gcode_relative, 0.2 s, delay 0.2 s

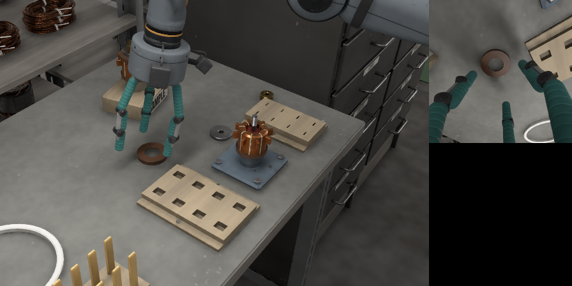R 741 204 48, 9 20 -98, -99 -9 -11, 86. Camera 247 849 689, 37 -69 -62, -86 -50 4

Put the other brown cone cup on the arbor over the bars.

G91 G1 X-0.2 Y0.0 Z-1.0 A0.0 B0.1 C0.5 S86.1
